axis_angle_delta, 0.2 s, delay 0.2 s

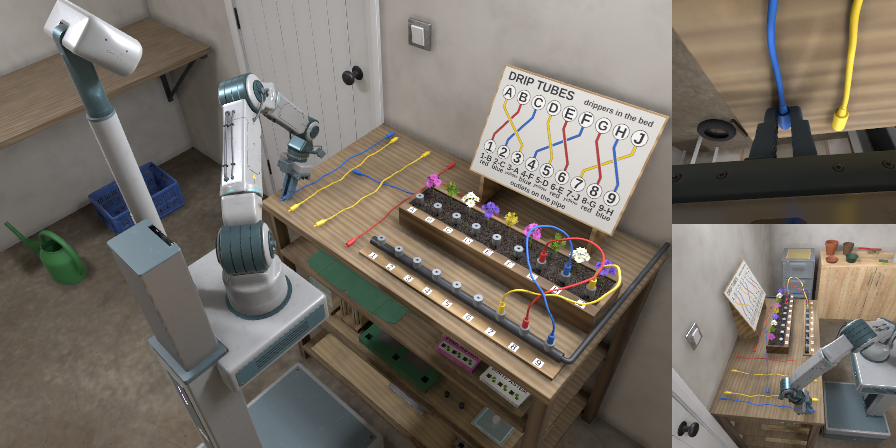R 414 328 16, -47 2 -88, -6 -100 0, 12. Base. Camera -359 -851 1149, 46 57 -68, 72 -69 -9

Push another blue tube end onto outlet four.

position: 0.4 -1.2 2.1; rotation: 0.45 -0.71 0.54 2.3; gripper: 0.0
base: 0.0 0.0 0.0
